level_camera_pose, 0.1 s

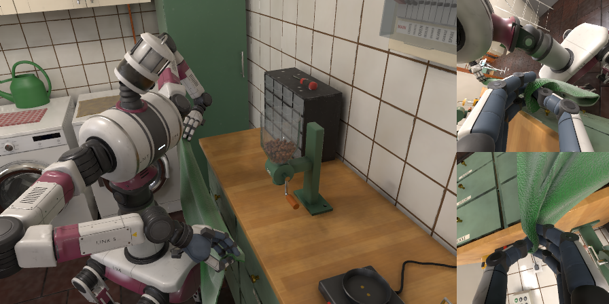R -36 691 654, 70 69 17, -3 -21 98, 1, tips 0 -6 142, 23 6 145, 0 13 147, -23 3 144. L -240 693 1392, -34 43 -84, -28 80 52, 2, tips 0 5 142, 23 -4 144, 0 -14 148, -23 -6 145. Camera 1640, -3 49 87, 100 6 0
R491673413570569517497479598001t500500500i500500500m500500500r500500500 L440673598466543416472580552002t500500500i500500500m500500500r500500500

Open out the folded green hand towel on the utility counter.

R491673413570569517497479598000t500508496i500497499m500490497r500499500 L440673598466543416472580552001t500494497i500501500m500510496r500502500
